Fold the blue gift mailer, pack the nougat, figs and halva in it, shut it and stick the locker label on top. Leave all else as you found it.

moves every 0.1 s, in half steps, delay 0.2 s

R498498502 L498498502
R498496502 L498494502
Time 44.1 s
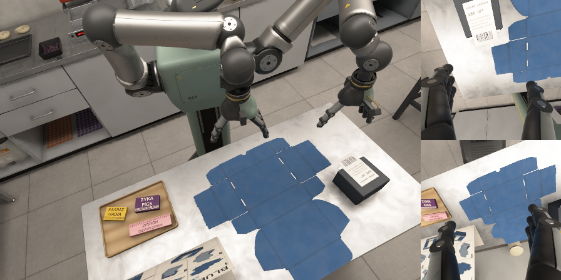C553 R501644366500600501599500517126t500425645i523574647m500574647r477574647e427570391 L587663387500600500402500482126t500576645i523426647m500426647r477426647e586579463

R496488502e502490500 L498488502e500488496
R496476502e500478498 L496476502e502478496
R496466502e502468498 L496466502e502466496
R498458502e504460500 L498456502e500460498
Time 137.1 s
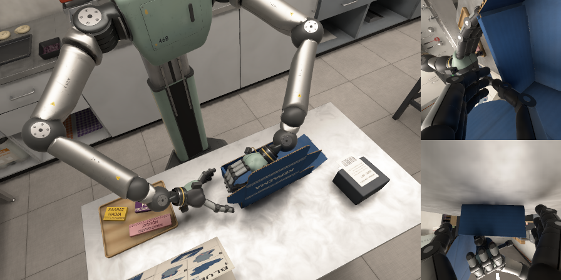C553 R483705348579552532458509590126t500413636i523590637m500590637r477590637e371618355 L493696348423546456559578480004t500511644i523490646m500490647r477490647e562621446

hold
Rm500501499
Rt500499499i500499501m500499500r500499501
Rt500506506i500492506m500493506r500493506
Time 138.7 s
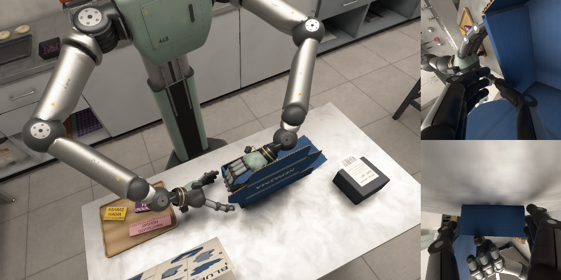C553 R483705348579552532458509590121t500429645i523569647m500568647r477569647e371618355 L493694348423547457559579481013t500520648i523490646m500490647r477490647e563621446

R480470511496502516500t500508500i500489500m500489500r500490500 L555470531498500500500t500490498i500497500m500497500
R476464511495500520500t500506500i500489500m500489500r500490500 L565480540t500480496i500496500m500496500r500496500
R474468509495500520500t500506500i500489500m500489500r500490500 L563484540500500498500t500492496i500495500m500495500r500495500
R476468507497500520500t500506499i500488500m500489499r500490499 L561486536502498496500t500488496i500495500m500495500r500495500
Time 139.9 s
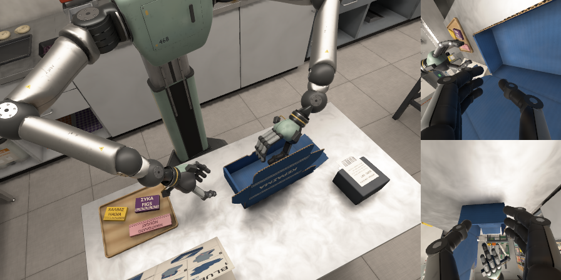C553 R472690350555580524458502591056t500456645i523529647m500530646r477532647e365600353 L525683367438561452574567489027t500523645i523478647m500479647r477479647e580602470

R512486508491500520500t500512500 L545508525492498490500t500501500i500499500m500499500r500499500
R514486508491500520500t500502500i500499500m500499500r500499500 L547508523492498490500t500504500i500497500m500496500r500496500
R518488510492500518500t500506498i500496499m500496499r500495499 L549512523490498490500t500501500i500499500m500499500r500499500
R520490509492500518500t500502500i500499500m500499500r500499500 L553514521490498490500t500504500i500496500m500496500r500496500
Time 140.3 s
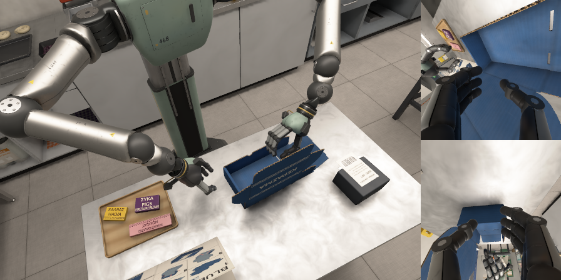C553 R474687352543588519458500591040t500468645i523525647m500525646r477526647e373596351 L536685373444564447579560489032t500525645i523476647m500476647r477476647e582600478

R522490507490500518500t500505500e570474490 L557518521490498488500t500501500i500499500m500500499r500500499
R526492509491500520500i500501500 L561520518490498486500t500504500i500496500m500497500r500497500e503500522
R530494511493500520500t500503500i500499500m500499500r500499500e584482492 L562522516488498486500t500501500i500499500m500499500r500499500e502498512
R540496513492500518500t500508498i500496499m500496499r500496499e588492496 L566520512486498486500t500504499i500496500m500496500r500496500
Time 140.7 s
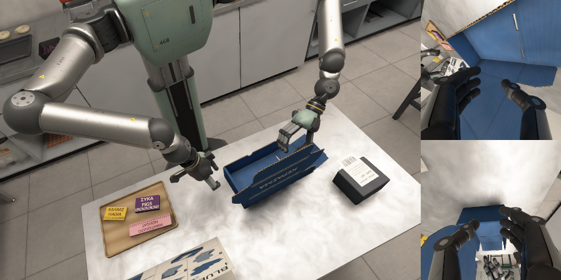C553 R479685353530594513458501591035t500471645i523524647m500524646r477524646e385591348 L548689377450565442584552486036t500528646i523474647m500474647r477474646e583601486

R540506515492500518500t500501500i500501500m500501500r500501500e594496502 L558526516490498488500t500506499i500494500m500493500r500493500
R548504513490500516500t500501500 L536512509494498492500t500510500i500491500m500490500r500490500
R552508513490500516500 Lt500510500i500491500m500490500r500490500
R552512515492500516500 L498498502
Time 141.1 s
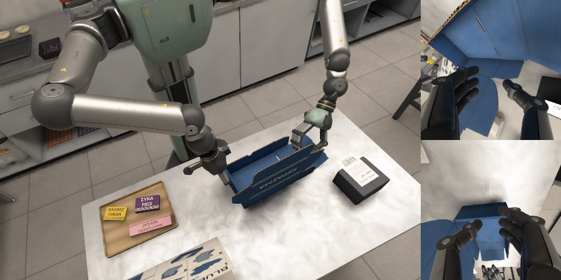C553 R488685356517598508458500591029t500475644i523522646m500522646r477523646e403587348 L562693380457564436589543483045t500532645i523469647m500469647r477469647e584601490

R554510515492500516500
R552510515492500514500
R548508515494500512500
R528504509496500508500
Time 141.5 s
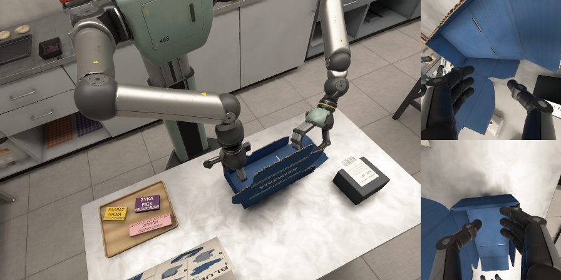C553 R500688359505600502458500591032t500474645i523524646m500524646r477525646e425587352 L562694380458564436589542483061t500540645i523462647m500461647r477461647e584601490

R508500504
hold
hold
hold
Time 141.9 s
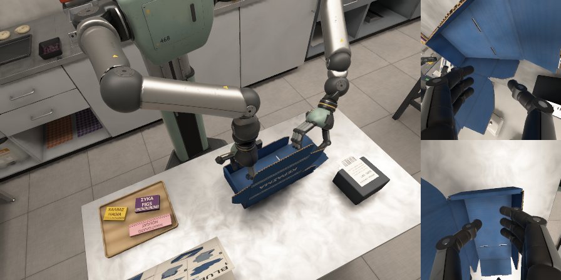C553 R505689360499600500458500591032t500474645i523524646m500524646r477525646e437588357 L562694380458564436589542483062t500540645i523462647m500461647r477461647e584601490

hold
R496498502
R494496504
hold
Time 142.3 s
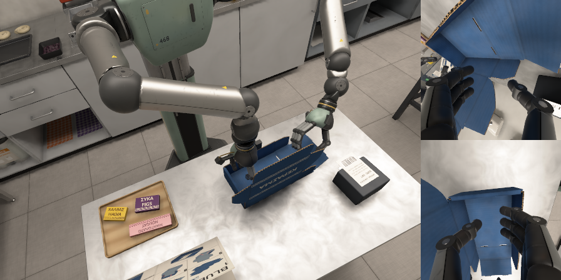C553 R505689360500600500458500591032t500474645i523524646m500524646r477525646e437588357 L562693380458564436589542483062t500540645i523462647m500461647r477461647e584601490

hold
hold
hold
R502532488500496500500
R505564478500492500500 L498502498t500502500i500498500m500499500r500499500
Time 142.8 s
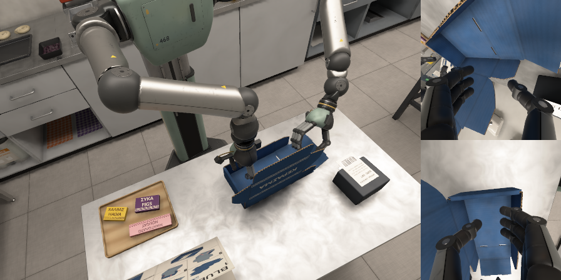C553 R505689361500600500458500591032t500474645i523524646m500524646r477525646e436588357 L562693380458564436589542483062t500540645i523462647m500461647r477461647e584601490

R502582484500494500500 L506516482i500497500m500498500r500498500
R500582492 L513530466502498502500i500498500m500499500
R496568498 L515538458t500503500i500497500m500497500r500497500
R496550500 L515536460502498502500t500503500m500497500r500497500
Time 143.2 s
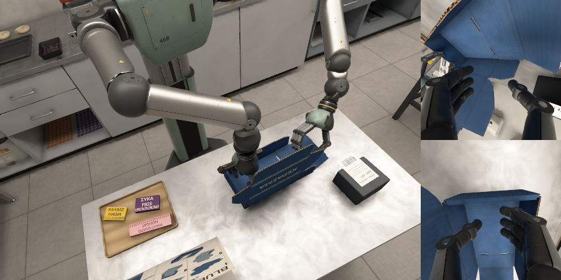C553 R506700358499600500455499589032t500474645i523524646m500524646r477525646e440595358 L563695379458564436589542483063t500541645i523460647m500460647r477460647e583602488

R496536502 L507522478
R496526504e510516508 L496506494r500499500
R496516504e510510506 L470498497t500503500i500497500m500497500r500497500
Rt500499501e510512506 L446500495500502502500t500502500i500498500m500498500r500498500
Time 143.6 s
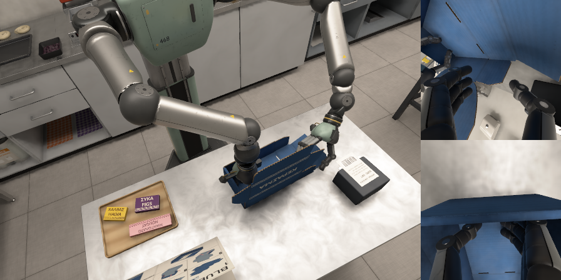C553 R506712357500600500455499589032t500475644i523525646m500525646r477524646e441603360 L566703371457564437588544485068t500544645i523458647m500458647r477458647e581608479

Rr500501501 L444498513506508508500t500505500i500495500m500495500r500495500
Rt500501500i500500501 L449494537510512512500
Rt500504499i500498500m500499500r500499500 L445494543506510508500t500504500m500497500r500497500
L433498534
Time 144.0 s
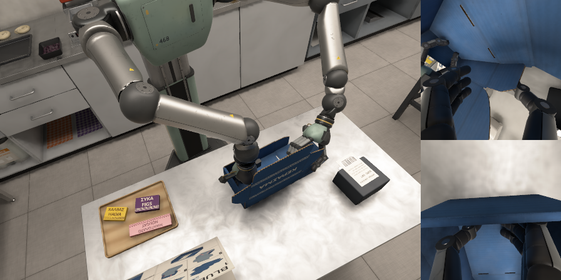C553 R506712357500600500455500589032t500474644i523524646m500524646r477524646e442602360 L557702372454564439587546483074t500546645i523456647m500455647r477455647e581608478

L426498512502502502500e500498496
L426498488e495500474
R496516502 L435498464
L447498447
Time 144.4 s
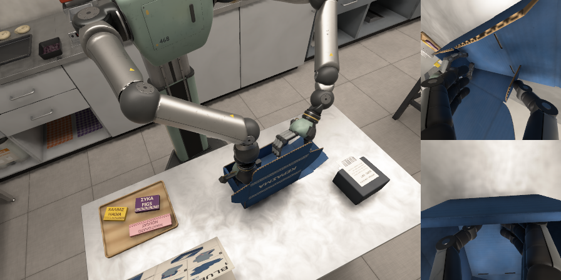C553 R506712357500600500455500589031t500475644i523524646m500524646r477524645e442602360 L544702378449564443584550481081t500551645i523453647m500453647r477453647e582607482

L464498441t500498500
L483500448
L493498468t500497500
L498496494
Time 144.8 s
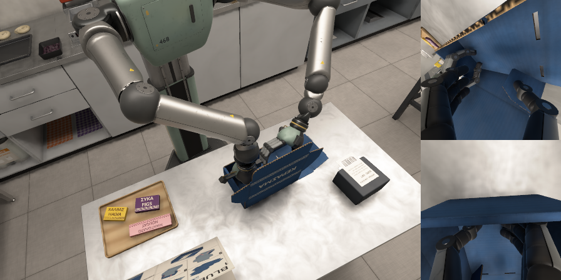C553 R506712357500600500455500589031t500476644i523524646m500524646r477524645e442602360 L533702368449564443584550481081t500551645i523453647m500453647r477453647e579609472

L503484528
L510472558502500500500
R496516504498500500500m500498500 L526468575506498506500
L540474577510496512500
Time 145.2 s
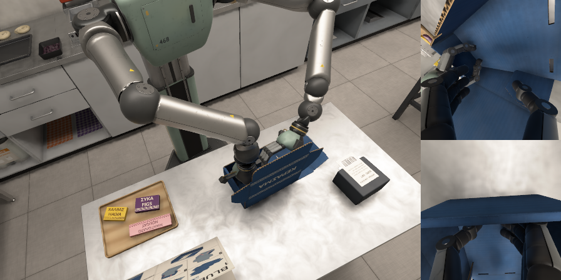C553 R506712357500600500455500589031t500476644i523524646m500524646r477524645e442602360 L532700367449564443584551481079t500549645i523453647m500453647r477453647e579609471

Rt500503500 L554478577516494516500t500501500e514474564
L558484574518496518500e509474554
L558486576518496518500
Rt500502500m500499501 L550492581518496516500
